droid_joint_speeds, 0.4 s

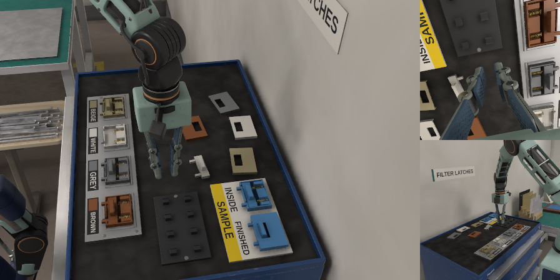R joints -8 38 -41 98 29 55 42, 501 -191 61, 0 0 -100, -100 -7 0, 20. Torso joints 433. Camera 454 -837 716, 15 73 -67, 98 -18 2

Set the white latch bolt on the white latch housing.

[-0.04, 0.31, 0.12, -0.55, 0.03, 0.20, 0.26, 0.86, 0.000]
